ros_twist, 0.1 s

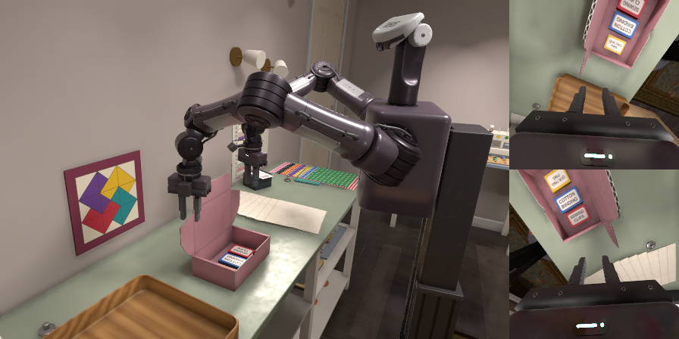R 532 -126 1069, 0 0 -100, 88 -48 0, 30. L 595 206 1069, 0 1 -100, -99 -15 0, 31. Base. Camera 137 983 1517, 31 -90 -32, -94 -34 4

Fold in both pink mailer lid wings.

right_twist: {linear: {x: 0.172, y: -0.007, z: -0.015}, angular: {x: 0.01, y: 0.02, z: 0.98}}
right_gripper: {position: 0.030}
left_twist: {linear: {x: 0.110, y: -0.078, z: -0.015}, angular: {x: -0.03, y: 0.03, z: -0.79}}
left_gripper: {position: 0.031}
cmd_vel: {linear: {x: 0.000, y: 0.000}, angular: {z: 0.00}}
